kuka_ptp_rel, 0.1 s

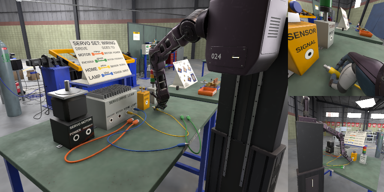R joints -30 70 -74 70 15 -39 -114, -113 -607 13, 19 -49 -85, -94 -35 -1, 5, tips 16 25 91, 15 48 92, 6 37 53, -9 36 47, -18 35 42. Torso joints 867. Base. Camera 641 298 471, -56 -78 -29, -81 58 -1

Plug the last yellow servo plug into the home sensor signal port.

PTP_REL {A1 0.40, A2 -0.47, A3 -0.11, A4 -0.97, A5 0.54, A6 0.58, A7 -0.86}
GRIP(0.0)
